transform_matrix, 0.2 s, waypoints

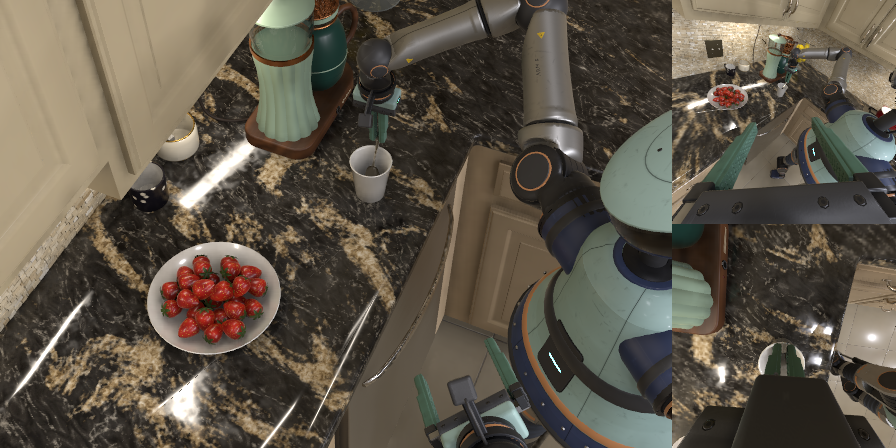R 185 -595 1048, -8 -11 -99, -74 67 -1, 7. L 374 85 1412, -21 -85 -49, -93 2 37, 80. Camera 664 500 2330, -20 -57 -80, -94 35 -2
right matrix: -0.662 -0.745 -0.083 0.185 -0.737 0.668 -0.106 -0.595 0.134 -0.009 -0.991 1.048; gripper: 0.007
left matrix: 0.308 -0.927 -0.215 0.374 -0.531 0.020 -0.847 0.085 0.790 0.375 -0.486 1.412; gripper: 0.080

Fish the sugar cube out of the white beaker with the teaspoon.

right matrix: -0.650 -0.745 -0.148 0.191 -0.725 0.667 -0.172 -0.587 0.227 -0.004 -0.974 1.050; gripper: 0.000
left matrix: 0.308 -0.927 -0.215 0.374 -0.531 0.020 -0.847 0.085 0.790 0.375 -0.485 1.412
